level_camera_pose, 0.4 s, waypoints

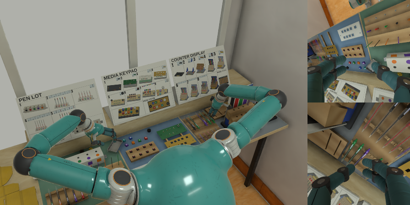R 356 1123 1305, -10 93 35, -43 28 -86, 14, tips 0 -16 145, 12 15 147, -12 15 146. L -223 1024 966, 44 87 23, -88 47 -7, 50, tips 0 34 145, 12 -33 147, -12 -32 146. Base. Camera 1259, 0 63 78, 100 0 0
R589781576490593535457528414014t500500500i500500500m500500500 L444756491544587523412547493050t500500500i500500500m500500500 B500500500

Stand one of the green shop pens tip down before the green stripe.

R572792582482598503422487438013i500499500 L444756492544586524412547493050t500499500i500501500
